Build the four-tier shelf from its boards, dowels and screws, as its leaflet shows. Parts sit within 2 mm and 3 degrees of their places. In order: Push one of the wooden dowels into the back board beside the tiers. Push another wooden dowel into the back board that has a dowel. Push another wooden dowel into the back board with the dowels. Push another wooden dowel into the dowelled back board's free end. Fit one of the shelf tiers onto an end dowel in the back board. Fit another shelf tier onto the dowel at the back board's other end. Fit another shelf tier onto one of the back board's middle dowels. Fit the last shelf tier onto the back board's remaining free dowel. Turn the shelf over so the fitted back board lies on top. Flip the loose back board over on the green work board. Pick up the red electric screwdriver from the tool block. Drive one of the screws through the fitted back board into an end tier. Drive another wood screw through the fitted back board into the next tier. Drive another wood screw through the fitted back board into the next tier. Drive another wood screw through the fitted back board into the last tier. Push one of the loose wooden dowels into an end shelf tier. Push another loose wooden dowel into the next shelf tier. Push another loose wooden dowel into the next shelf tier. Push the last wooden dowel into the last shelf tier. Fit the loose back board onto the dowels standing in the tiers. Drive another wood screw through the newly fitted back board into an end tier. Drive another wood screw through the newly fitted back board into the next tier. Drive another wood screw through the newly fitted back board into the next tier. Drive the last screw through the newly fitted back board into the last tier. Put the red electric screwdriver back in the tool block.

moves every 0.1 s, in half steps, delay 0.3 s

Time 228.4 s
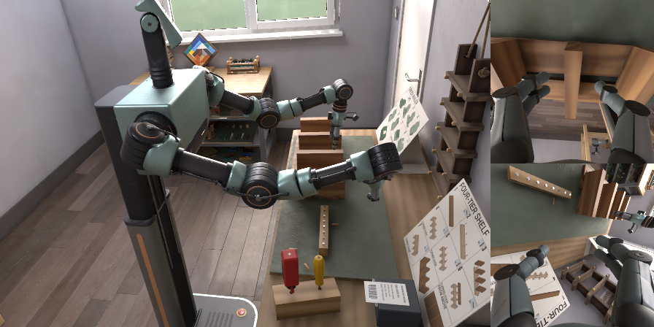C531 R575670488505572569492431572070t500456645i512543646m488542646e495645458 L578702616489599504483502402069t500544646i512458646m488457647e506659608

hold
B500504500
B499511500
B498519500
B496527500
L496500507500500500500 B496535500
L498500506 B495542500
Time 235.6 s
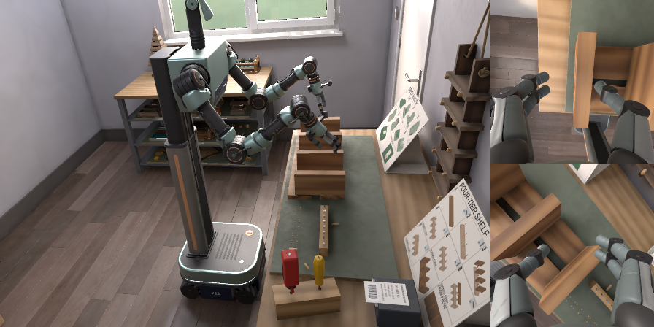C531 R564696589546588514555484418070t500456645i512543646m488542647e473690593 L580703708526596496483500401069t500544646i512458646m488457647e499690724

R479514466509562521500 L499522502500500506500
R479518469507558519500 L497516500
R482524472507550517500
R487530478505536512500
R491538487502520510500
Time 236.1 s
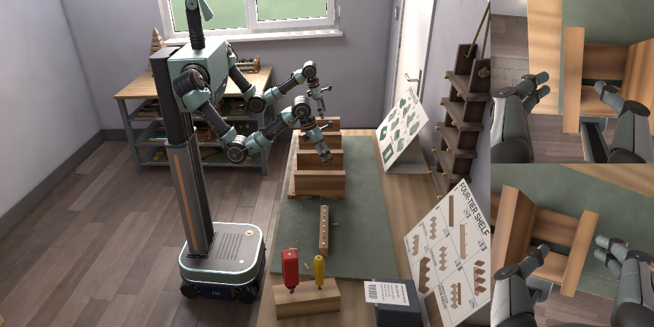C531 R559700579533595500505498400070t500456645i512543646m488542647e474689591 L579708705524597496483500401069t500544646i512458646m488457647e497691721

R495536496 L499498502
R499522502
hold
hold
hold
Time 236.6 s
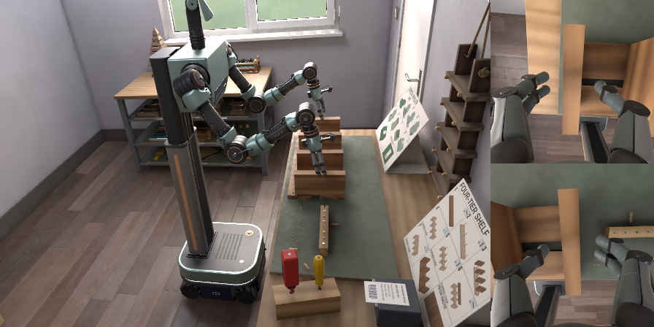C531 R557709575524597496483500401070t500456645i512543646m488542647e473689591 L579709705524597496483500401069t500544646i512458646m488457647e497691721

hold
R497498500
hold
R499498502 L499498502
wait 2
R500508500502502507500t500502500i500498500m500498500 L500508500502500507500t500498500i500502500m500501500
R502518501501502514500t500505500i500495500m500495500 L500520500501500514500t500495500i500505500m500505500
R504526501503500518500t500505500 L501530498503500521500
R506532502504500522500t500505500i500495500m500495500 L503534500504500522500t500495500i500505500m500505500
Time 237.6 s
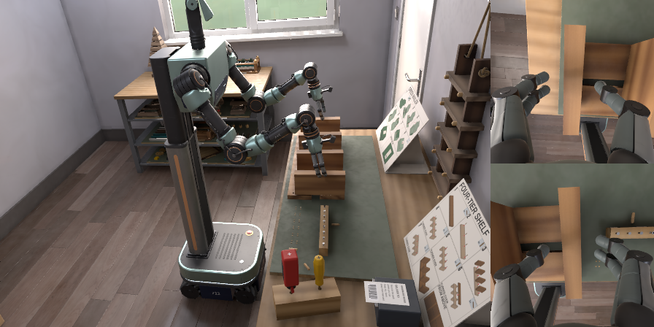C531 R557710575523597496483500401070t500456645i512543646m488542647e474689591 L579709705523597496483500401069t500544646i512458646m488457647e498690721

R506538500505500525500t500505500i500495500m500495500 L503538500503500524500t500495500i500505500m500505500
R504540498503500524500t500505500i500495500m500495500 L503540500503500524500t500495500i500505500m500505500
R503538500503500521500t500505500i500495500m500495500 L502540501504500522500t500495500i500505500m500505500
R503538500504500520500t500505500i500495500m500495500 L501538498504500520500t500495500i500505500m500505500
R503532500503500515500t500505500i500495500m500495500 L503534500503500515500t500495500i500505500m500506500
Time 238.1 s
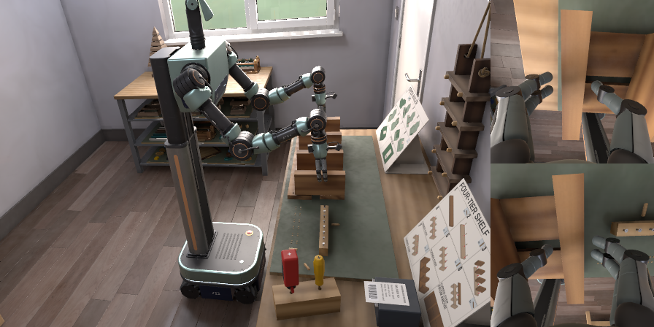C531 R558718576504600499483500402056t500463645i512536646m488536647e482683592 L580718705504600499483500401055t500536646i512464646m488464647e504686719

R503528500502500513500t500505500i500495500m500495500 L503528500502500513500t500495500i500505500m500506500
R500520500502500510500t500505500i500495500m500495500 L502520501502500510500t500495500i500505500m500506500
R500512500500500506500t500505500i500495500m500495500 L500512500500500506500t500495500i500505500m500506500
R497504500500500503500t500505500i500495500m500495500 Lt500495500i500505500m500506500
Rt500505500i500495500m500495500 L497500500500500500500t500495500i500505500m500506500
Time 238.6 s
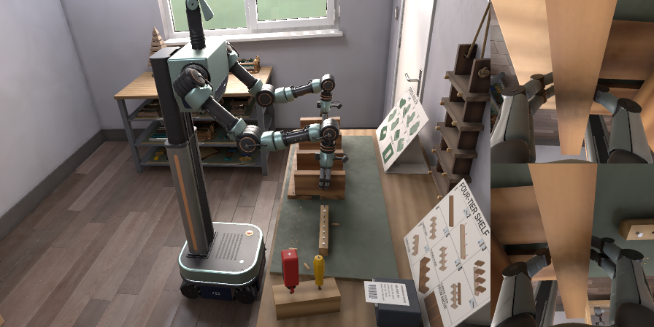C531 R559728575488599502483500402042t500470646i512529646m488529647e489678592 L581728705488599502483500401040t500529646i512471647m488472647e510681717

Rt500505500i500495500m500495500 Lt500499500i500505500m500506500
Rt500500499i500495500m500498500 Li500505500m500501499
Rt500507498i500496499m500495499 Lt500492498i500504499m500506498
Rt500521492i500486495m500485495 Lt500477491i500514495m500516494
R499498502t500533484i500477490m500476490 Lt500466483i500523490m500525489
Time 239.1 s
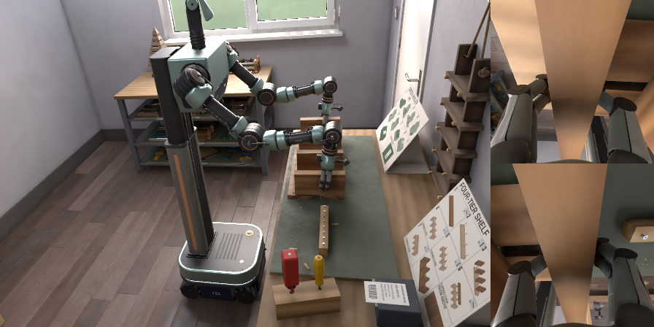C531 R559729575486599503483500402030t500476646i512523647m488523647e489677592 L581729705486599502483500401030t500525646i512478647m488478647e511680717

Rt500535482i500474489m500473489 Lt500464481i500526489m500528488
Ri500473489m500473488 Li500526489
hold
Lt500466482
R498492499500500497500 L499492502500500497500
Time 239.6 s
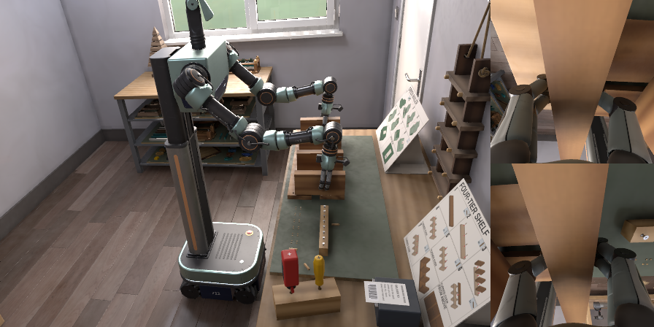C531 R559729575486599503483500402026t500478645i512522646m488522646e489677592 L581729705486599502483500401026t500523645i512479646m488479646e511680717

R500480500498500493500 L499480502500500494500
R503468500498500487500 L502468501498500487500
R503456500497500479500 L504456501496500478500
R497446500495500472500 L502448501495500472500
R497448500495500466500 L501448498493500468500
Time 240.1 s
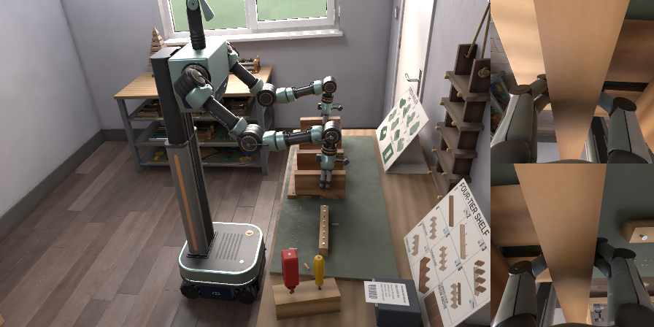C531 R560727575490600502483500401026t500478645i512521646m488521646e487679592 L582727705490600502483500401026t500523645i512479646m488479646e509682717

R500454500493502465500 L503456500493500465500
R503460500495502464500 L506464500493500462500
R503462500495500464500 L506464500493500462500
R500464500495500464500 L506464500493500465500
R497466500493500465500 L503466500493502465500
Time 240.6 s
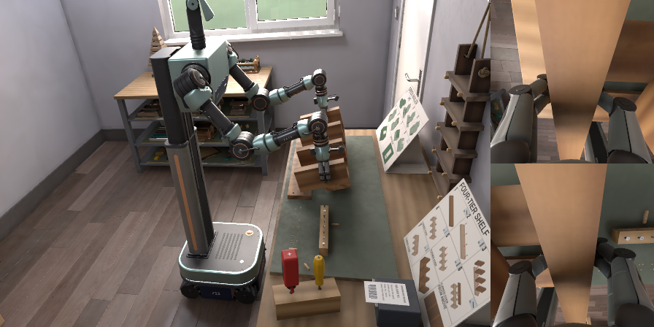C531 R562717575519598496482500402026t500478645i512521646m488521646e477687593 L584718704519598497483500401026t500523645i512479646m488479646e500689720

R497468500493500462500 L503470500493502462500
R499474502493500462500 L502476501493500462500
R499482502495500464500 L502482501493500465500
R500490500495500464500 L502490501493500465500
R500496500495500464500 L501496498495500464500
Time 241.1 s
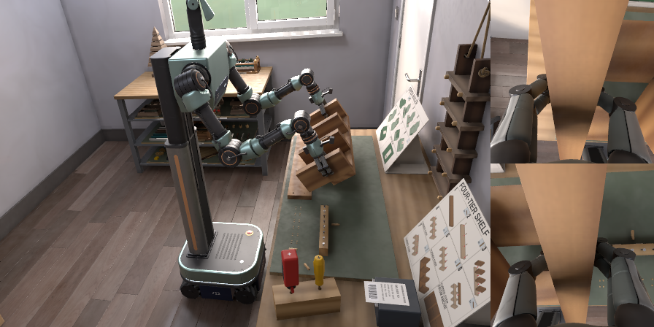C531 R563711575549587491482500402026t500478645i512521646m488521646e464695593 L587712704549587491482500402026t500523645i512479646m488479646e488695724

R497498500493500465500 L501498498495500464500
R497498500493500462500 L501498498493502462500
R497496500493500462500 L502496501493502462500
R499496502493500462500 L502494501493500462500
R499494502493500462500 L502492501493500462500
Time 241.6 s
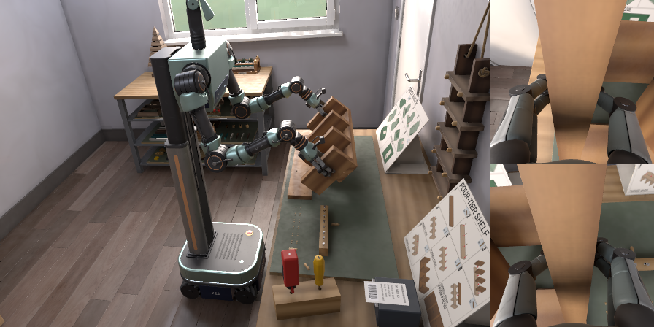C531 R565711575573567486482500402026t500478645i512522646m488521646e448700595 L589712703573567487482500402026t500523645i512479646m488479646e473700728

R499496502493500462500 L500494500493500462500
R497494500493500462500 L500494500493502462500
R497494500495500464500 L503492500493502462500
R499496502495500464500 L503494500493500462500
R500498500495500464500 L500496500493500465500
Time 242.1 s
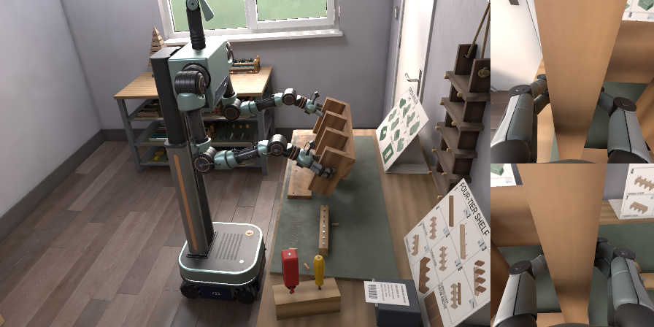C531 R566711575590540483481500402026t500478645i512521646m488521646e435701598 L591712703590541483481500402026t500523645i512479646m488479646e461702730

R499506502495500469500 L500504500494500471500
R496514502497500482500 L497512500497502482500
R496520502 L497518500498502490500
R497514500498500496500 L496514502t500466483i500527488
R497506500 L497506500500500497500
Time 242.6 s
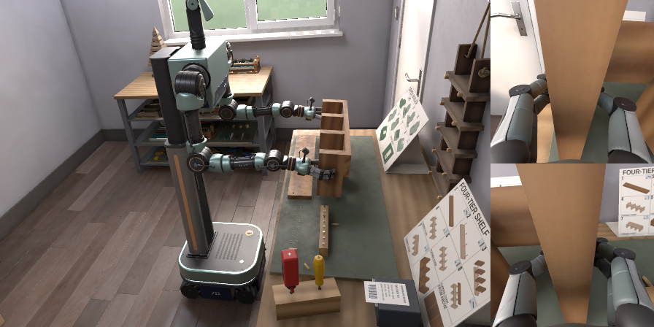C531 R567714575597516481481500402026t500478645i512521646m488521646e431702601 L592714703597516481481500402026t500522645i512479646m488479646e457702730

hold
hold
hold
hold
R500496500500500500500 L500496500500500500500
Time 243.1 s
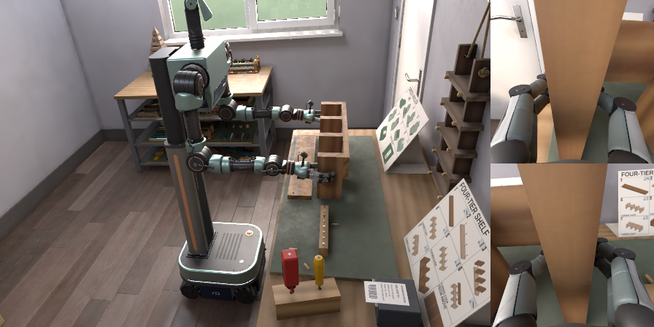C531 R566716575597513481481500402026t500478645i512521646m488521646e432702601 L592716703597513481481500402026t500522645i512479646m488479646e457702730

hold
hold
R497496500 L497496500
hold
L497496500
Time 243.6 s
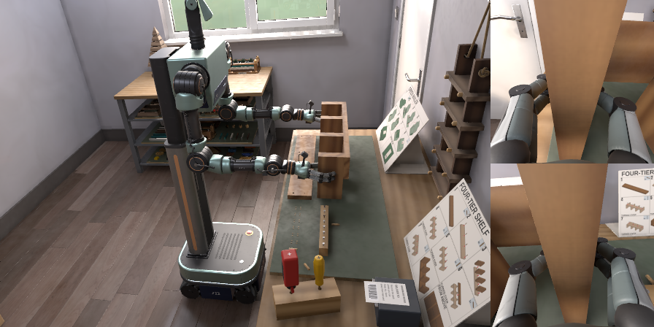C531 R567716575597514481481500402026t500478645i512521646m488521646e432702601 L592716703597514481481500402026t500522645i512479646m488479646e457702730

hold
R497494500 L497494500
hold
hold
hold
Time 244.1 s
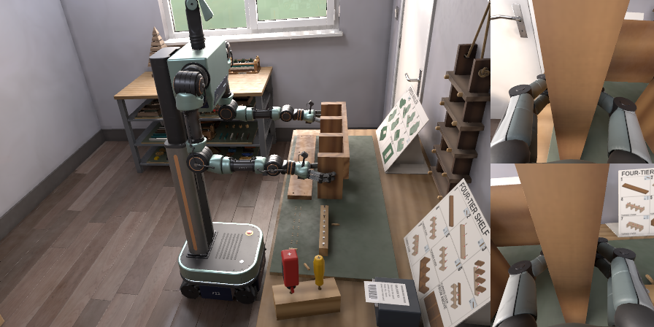C531 R566716575597514481481500402026t500478645i512521646m488521646e431702601 L592716703597514481481500402026t500522645i512479646m488479646e457702730

hold
R497498500t500518493i500485495m500486495 L497498500t500482493i500514495m500515495
Rt500499500i500499500m500499500 Lt500500499i500501500m500501500
Rt500499500i500501500m500501500 Lt500501500i500499500m500499500
Rt500498500i500502500m500502500 Lt500502500i500498500m500497500
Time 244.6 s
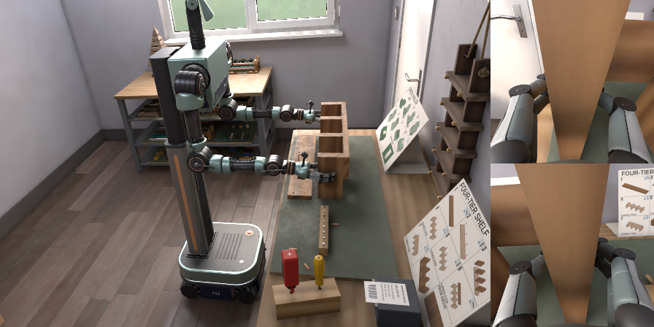C531 R567716575597513481481500402027t500478645i512522646m488522646e431702601 L592716703597513481481500402027t500523645i512479646m488479646e457702730

Rt500497500i500503500m500503500 Lt500503500i500497500m500497500
Rt500492500i500508500m500508500 Lt500507500i500492500m500491500
Rt500489500i500511500m500511500 Lt500511500i500489500m500489500
Rt500492500 Lt500508500
Ri500505500m500505500
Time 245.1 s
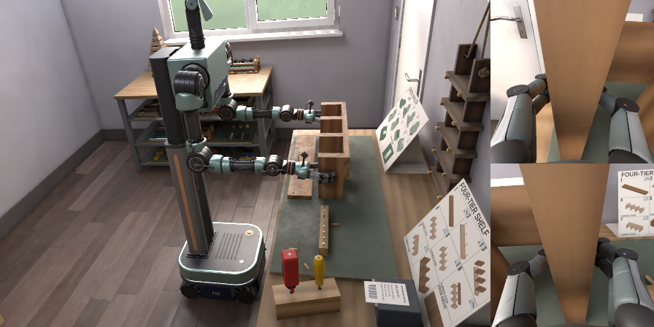C531 R566716575597513481481500402037t500472645i512527647m488526647e432702601 L592716703597513481481500402037t500528645i512474647m488474647e457702730

hold
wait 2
R494496500502500504500 L496496502500500506500
R489494501504500514500 L490494502501500514500
R482486503505500525500 L482486503505500525500
R475476505507500535500 L474476506507500535500
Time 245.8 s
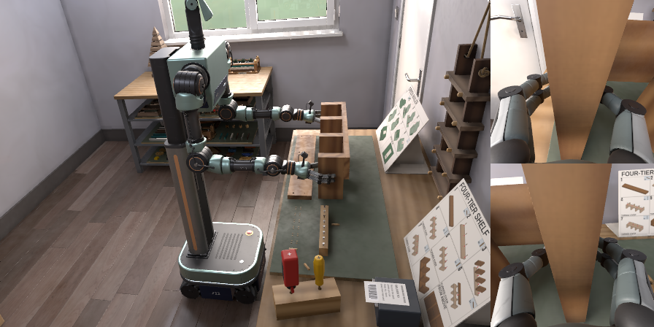C531 R566716575597514481481500402053t500465645i512535647m488535647e431702601 L592716703597514481481500402053t500536645i512465647m488465647e457702730

R478468504507500543500 L476468506509500542500
R487466502509500550500 L486466504508500549500
R497468500510500553500 L497468500510500553500
R501468498511500555500 L503468500510500556500
R504470498510500556500 L504470498511500557500
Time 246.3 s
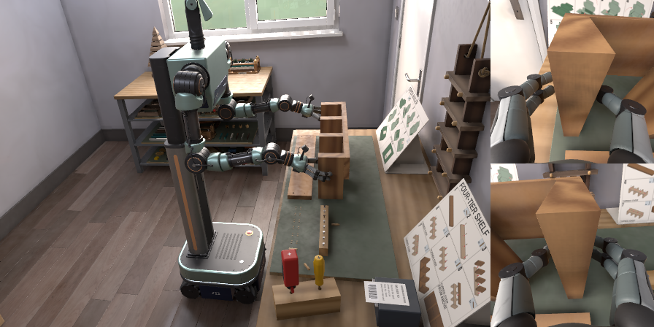C531 R562712575589541482481500402053t500465645i512535647m488535647e434701598 L587712704590541483481500402053t500536645i512465647m488465647e460702732

R504470498510498556500 L503470500511500557500
R508478499511498557500 L508476499511500555500
R514486496511500557500 L515486497511500555500
R522494496510500556500 L522496496511500557500
R525500495510500556500 L525500495511500557500
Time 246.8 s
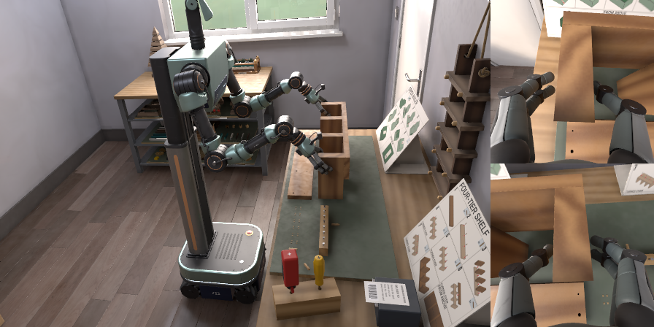C531 R562706575560579489481500402053t500465645i512535647m488535647e461696593 L588705704560579488481500402053t500536645i512465647m488465647e487696726

R524504497510500553500 L524502497510500553500
R521508497509500548500 L520508496508500549500
R517514496509500545500 L517514496509500545500
R513520498508500539500 L511520496508500539500
R508524499507500535500 L510524498507500532500
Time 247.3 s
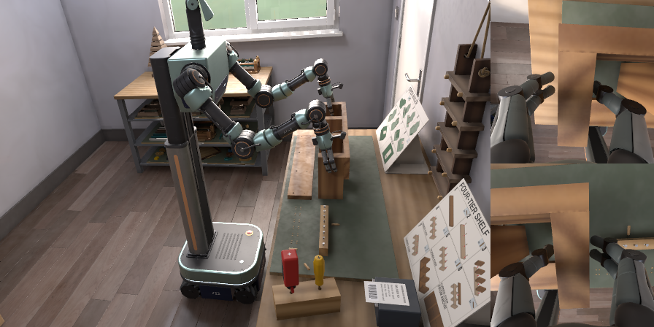C531 R568706574516599497481500402053t500465645i512535647m488535647e488678591 L593706703516599497481500402053t500536645i512465647m488465647e514677717

R506526500503500527500 L507524498503500527500
R503520500503500521500 L503520500504500522500
R499510502502500513500 L497510500502500513500
L494502500
hold
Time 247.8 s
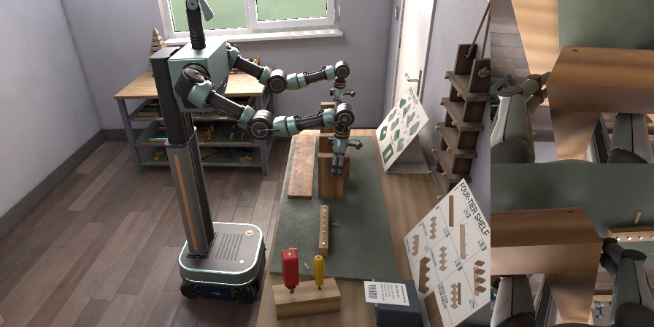C531 R571712574484599503481500402053t500465645i512535647m488535647e503658590 L596712702484599503481499402053t500536645i512465647m488465647e527657713

R494498500
hold
hold
R496498499
L496498502
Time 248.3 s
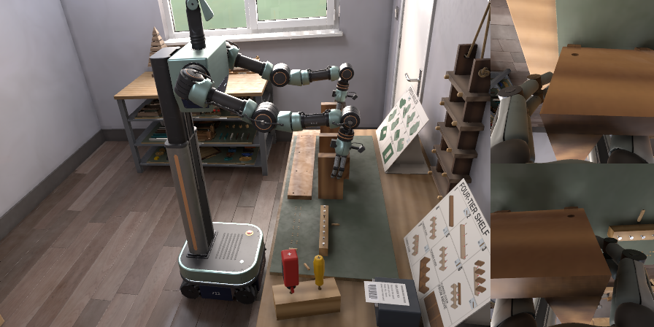C531 R571713574481598504481500402053t500465645i512535647m488535647e504655590 L596713702481598503481500402053t500536645i512465647m488465647e528655713

hold
R493496502
hold
R494498500
hold
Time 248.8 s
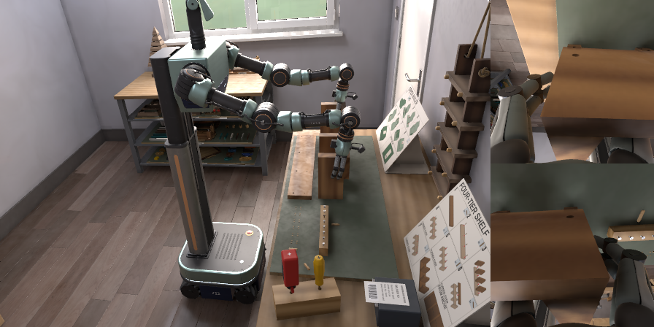C531 R571713573481598504481500402053t500465645i512535647m488535647e504655590 L596713702481598503481500402053t500536645i512465647m488465647e528655713

hold
R496494499t500505500i500495500m500495500 L493494499t500495500i500505500m500505500
R496490499 L492492501
R496490499498500499500i500495500m500495500 L490492499i500505500m500505500
R494492500t500505500i500495500m500495500 L492492501501498498500t500496500i500505500m500505500
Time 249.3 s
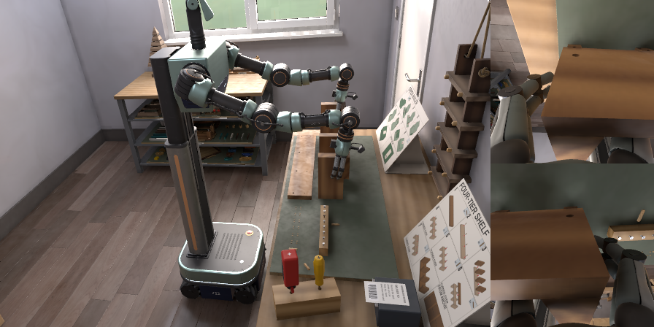C531 R571713573481598504481500402052t500465645i512534647m488534647e504655589 L596713702481598503481500402052t500535645i512466647m488466647e528655713

Rt500505500i500495500m500495500 Lt500496500i500505500m500505500
Rt500505500i500494500m500495500 Lt500496500i500505500m500505500
Rt500505500i500494500m500495500 Lt500496500i500505500m500505500
Rt500505500i500494500m500495500 Lt500496500i500505500m500505500
Rt500499500i500494500m500495500 Lt500496500i500505500m500505500
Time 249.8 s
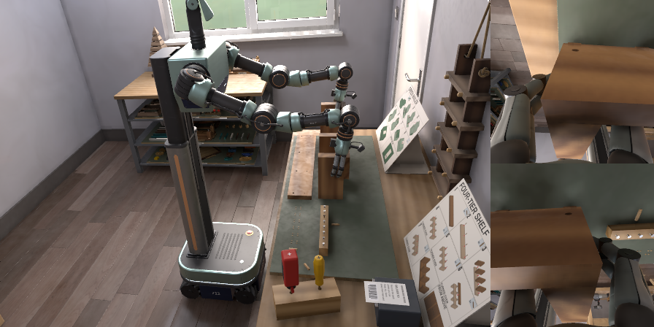C531 R570712573481598504481500402036t500473645i512526647m488526647e503656590 L595712702481598504482500402037t500528645i512474647m488474647e527657713

Ri500499500m500495500 Lt500501500i500505500m500505500
Rt500508498i500494498m500495499 Lt500499500i500501500m500501500
Rt500523492i500485494m500487495 Lt500486496i500510497m500510497
Rt500534484i500476490m500477490 Lt500473489i500519492m500520492
Rt500535481i500473488m500474488 Lt500465482i500526488m500527488
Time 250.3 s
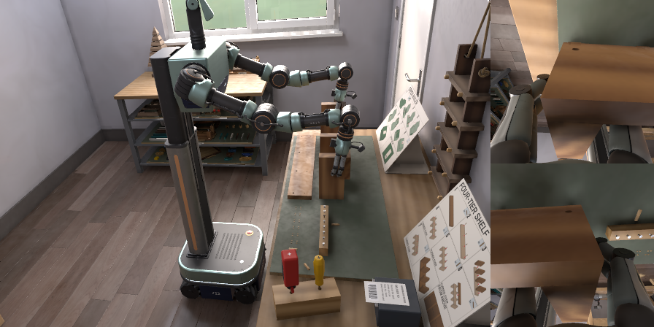C531 R571712573481598503481500402030t500474645i512521647m488521647e503656589 L596712702481598504482500402031t500527645i512479647m488479647e527657713

R494494500t500535482 L494494500
R494484500500500494500t500534482i500472488 L496486502500500494500t500466483i500527489m500527488
R494474500498500487500 L495474503498500487500
R494468500497502479500 L495468503496500480500
R494466500495502472500 L495466503494500474500
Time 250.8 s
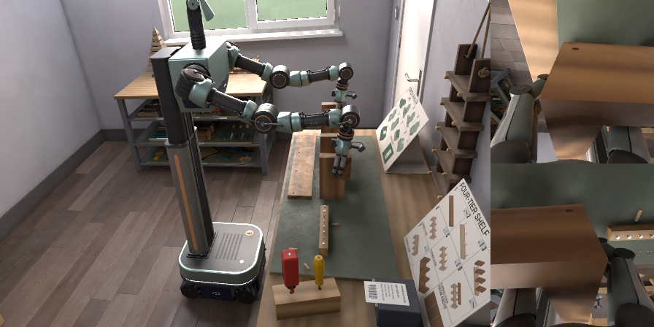C531 R571712573482598503481500402026t500477645i512521646m488521646e503657590 L596712702482598504481500402026t500523645i512480646m488480646e527658713

R493464502493500468500 L493466502493500468500
R494468500493500465500 L496470502493500465500
R496476502495500464500 L497476503493500465500
R494486500493500465500 L496484502493500465500
R496488502493500465500 L496488502492500464500
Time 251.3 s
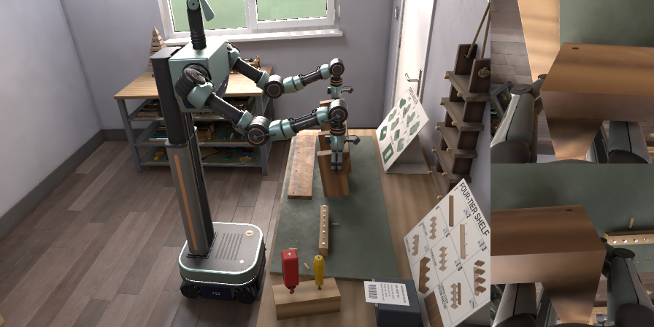C531 R571706573505600499481500402026t500477645i512521646m488521646e493672591 L596706702505600499481500402026t500523645i512480647m488480646e517673716

R494490500493500462500 L496492502492500464500
R493492502493500462500 L495494503493500465500
R493496502495500464500 L493496502493500465500
R494500500495500464500 L494500500493502462500
R494504500493500465500 L496504502493502462500
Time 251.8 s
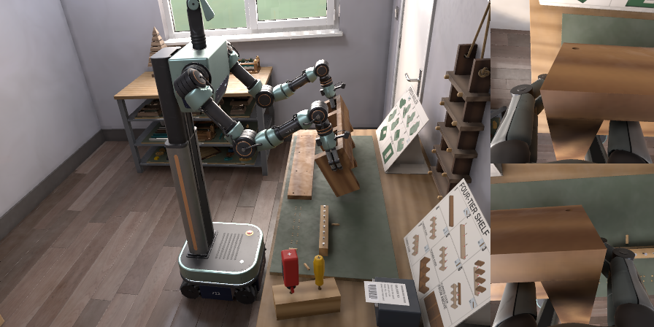C531 R572706573536593492481499402026t500477645i512521647m488521646e479686592 L597706702535593493482500402026t500524645i512480647m488480646e505685720

R496506502493500465500 L496508502492500464500
R496510502495500464500 L496510502493500465500
R496514502493500462500 L496514502492500464500
R494516500493500462500 L496516502493500462500
R496518502493500462500 L496518502493500462500
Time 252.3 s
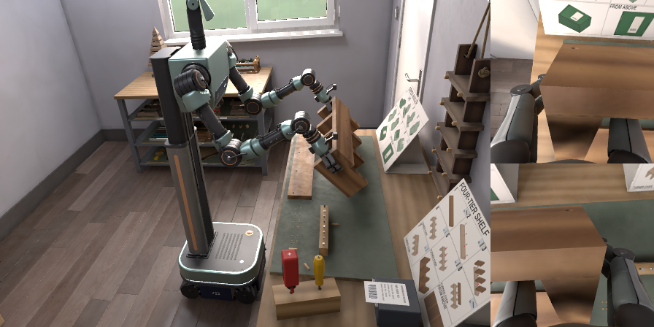C531 R572709573562577487481500402026t500477645i512521647m488521646e463695594 L598709702563577488481500402026t500523645i512480647m488480646e489695724

R497520500493500462500 L499520502493500462500
R499524502493500462500 L500524500492502464500
R500526500493500462500 L500526500493502462500
R500528500493500462500 L502528501493500462500
R502526501493500462500 L500526500493500462500
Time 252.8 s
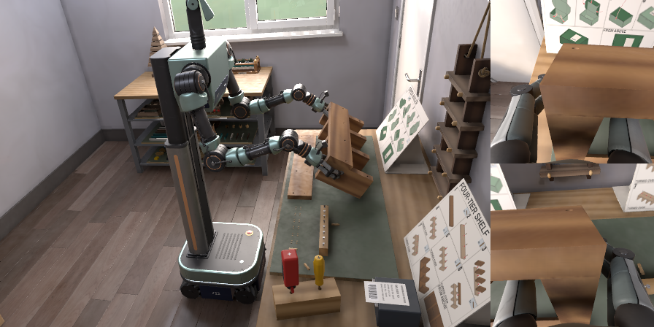C531 R573715573583553483480499402026t500477645i512521647m488521646e447700597 L599715702583553484481500402026t500523645i512480647m488480646e473700727

R502524501495500464500 L500522500493500465500
R500522500493500468500 L500522500493500468500i500527487
R500522500496500478500 L500524500494500476500
R499522502496500486500 L500524500496502486500
R497516500 L499516502
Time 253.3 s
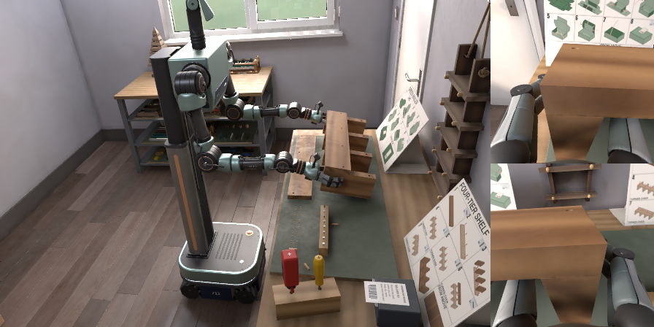C531 R575724573595525481480500402026t500477645i512521647m488521646e441701600 L600723702595525482481500402026t500523645i512480647m488480646e466701728

R496510502 L497510500500500497500
hold
R497496500501500498500 L497498500
hold
hold
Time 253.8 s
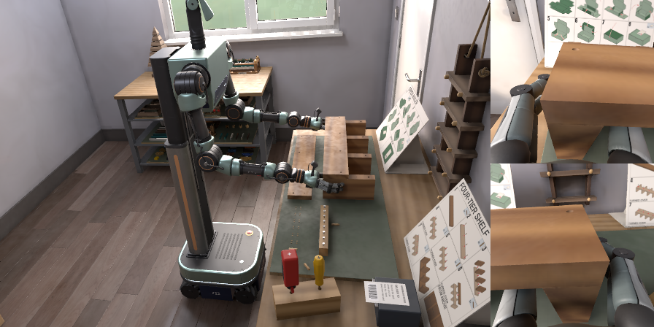C531 R575729573596519480480499402026t500478645i512521646m488521646e442701601 L600728702596519481481499402026t500524645i512480646m488480646e467701727

R496496502t500526489i500478492m500480493 L496500502t500474489i500521492m500520492
Rt500509497i500492498m500493498 L493500502t500491497i500507498m500507498
R495494503t500499500i500501500m500501500 Lt500501500i500499500m500499500
Rt500498500i500502500m500502500 L493500502t500502500i500498500m500498500
R493496502t500497500i500503500m500503500 L493500502t500503500i500497500m500497500
R489502504t500496500i500503500m500503500 L493500502t500503500i500496500m500496500
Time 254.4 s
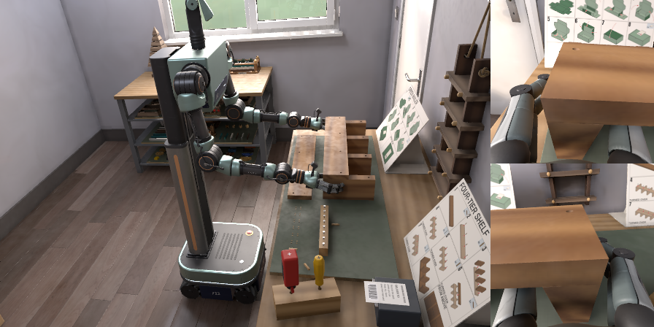C531 R575729573596519480480500402029t500476645i512522647m488522647e442701601 L600728702596519481481499402029t500525645i512479646m488479646e467701727

R474498506t500488500i500513499m500512499 L493498502t500511500i500488500m500488500
R454492510t500486501i500516500m500515500 L492496501t500509500
R424484514t500489500 L482494503t500505500
R405474518499500502500t500494500i500506500 L475492505i500496500
R406450517498500509500 L468490507
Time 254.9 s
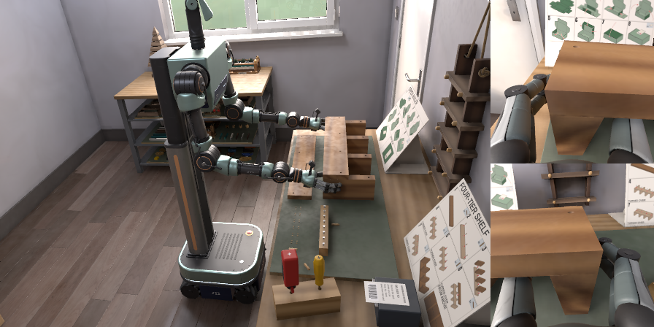C531 R570728574596519480480500402052t500465645i512534647m488533646e437702601 L599729702596519481481499402049t500535645i512469647m488469647e466701727

R429424512497500516500 L468490507m500499500
R482410500498502524500 L468492507
R535412490500506534500 L472494505
R581426483503506539500 L472494505
R605454480507504543500 L471494506
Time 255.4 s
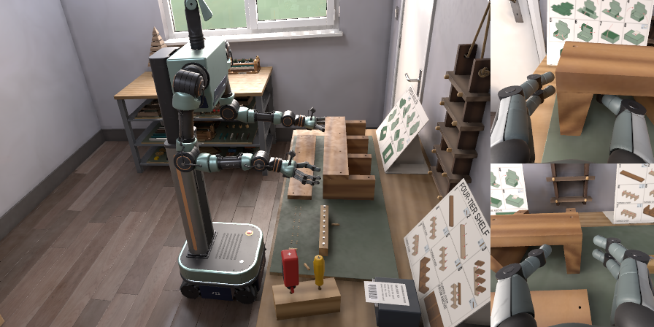C531 R551714577593529480480496402063t500459645i512540647m488539647e419701602 L591727704596519481481499402053t500536645i512465647m488465647e458702729

R618474480509502545500 L468492507
R616486482509500545500 L468490507
R602496486510500543500 L471492506
R591498486511500539500 L474492506
R583502490511500533500 L476494503
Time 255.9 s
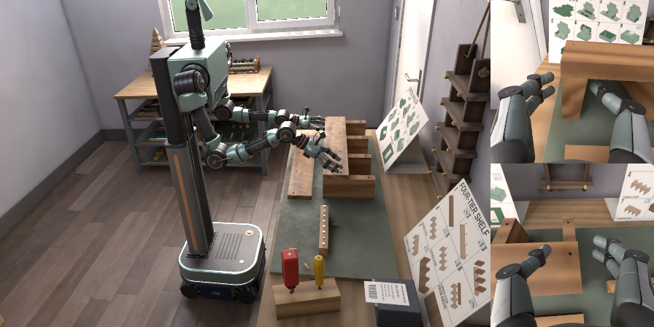C531 R577704572576562480479494402063t500459645i512540647m488539647e460697598 L584726705596520481481499402053t500536645i512465647m488465647e451701731

R573510489511498530500 L478492504
R559520490512498526500 L480494504
R545526491511498520500 L482494503
R525532495506498511500 L483496501
R507534498 L487494502
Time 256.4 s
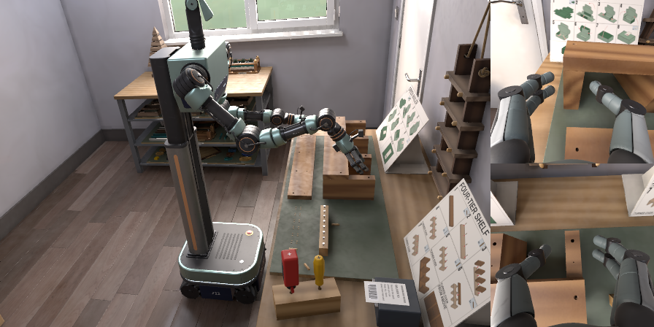C531 R598707569553584488481498402063t500459645i512540647m488539647e491676593 L578724706596519481481499402053t500536645i512465647m488465647e445701733

R496522499
R496506499 L496498502
hold
hold
hold
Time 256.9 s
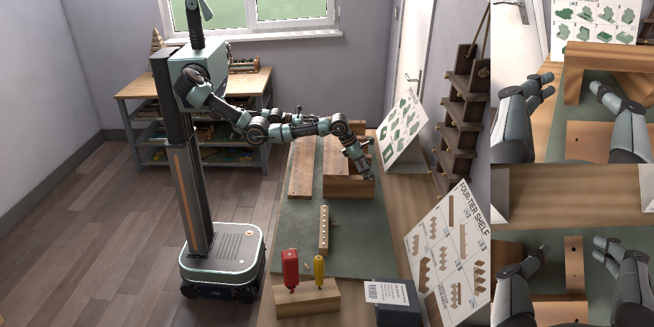C531 R601714569549586491482500402063t500459645i512540647m488539647e495670591 L576724707596519481481499402053t500536645i512465647m488465647e443700734

hold
R499498502
hold
hold
R499496502
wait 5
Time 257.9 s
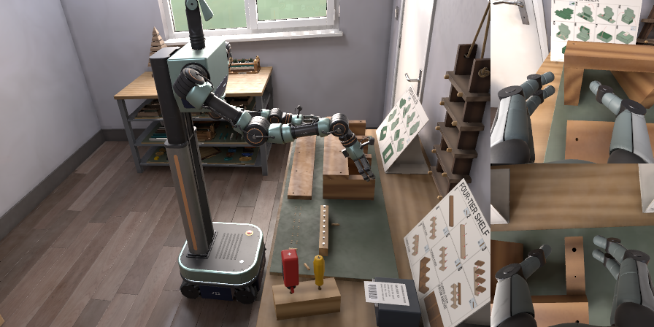C531 R602714569549586491482500402063t500459645i512540647m488539647e495670592 L576724707596519481481499402053t500536645i512465647m488465647e443700734

R494516498t500505500i500495500m500495500
R491534495
R493540496t500505500i500495500m500495500
R497532497500502500500t500505500i500495500m500495500
R497526500t500505500i500495500m500495500
R497518500t500505500i500495500m500495500
R497508500t500505500i500495500m500495500
